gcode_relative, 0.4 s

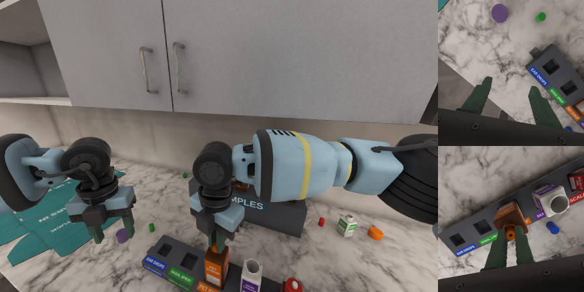R 443 6 139, 0 -1 -100, -59 -81 1, 13. L 463 256 143, 1 0 -100, 20 -98 0, 59. Base. Camera 199 0 471, 94 0 -34, 0 -100 0

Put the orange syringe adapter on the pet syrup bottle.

T1 G91 G1 X0.0 Y0.0 Z0.0 A0.0 B0.0 C0.0 S52.3
